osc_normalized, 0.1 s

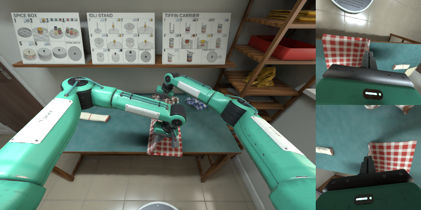R 741 -8 944, 2 36 -93, -2 -93 -36, 2. L 448 -1 940, 2 36 -93, 1 93 36, 2. Base. Head 0 42. Camera 141 0 1466, 74 0 -67, 0 -100 0

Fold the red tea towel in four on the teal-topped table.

[0.001, -0.066, -0.053, 0.023, 0.001, -0.003, 1.00, -0.003, -0.064, -0.049, 0.011, 0.010, 0.001, 1.00, 0.000, 0.000, 0.000, 0.000, 0.000]
